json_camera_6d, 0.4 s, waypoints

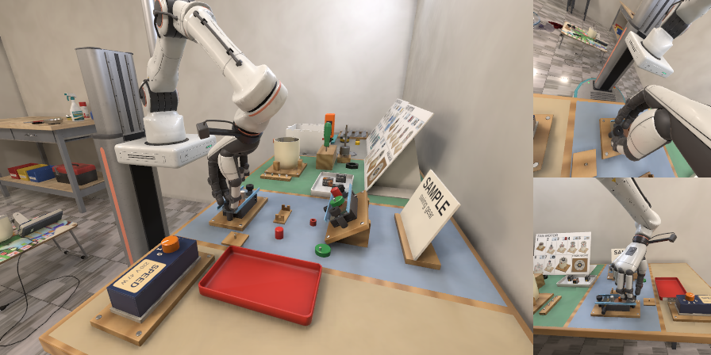R -99 58 630, 3 94 34, -58 -26 77, 28, tips 21 42 177, 34 91 178, 9 91 178, -14 57 94, -30 56 85. Base. Camera 340, -3 -94 -34
{"arm": {"position": [-0.099, 0.058, 0.630], "rotation": [-0.813, 0.224, -0.538, -0.581, -0.258, 0.772], "gripper": 0.028, "thumb": [0.021, 0.042, 0.177], "index": [0.034, 0.091, 0.178], "middle": [0.009, 0.091, 0.178], "ring": [-0.014, 0.057, 0.094], "little": [-0.030, 0.056, 0.085]}, "base": [0.000, 0.000, 0.000]}

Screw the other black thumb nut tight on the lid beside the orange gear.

{"arm": {"position": [-0.098, 0.058, 0.631], "rotation": [-0.127, 0.341, -0.931, -0.992, -0.023, 0.127], "gripper": 0.028, "thumb": [0.021, 0.042, 0.177], "index": [0.034, 0.091, 0.178], "middle": [0.009, 0.091, 0.177], "ring": [-0.014, 0.057, 0.094], "little": [-0.030, 0.056, 0.085]}, "base": [0.000, 0.000, 0.000]}
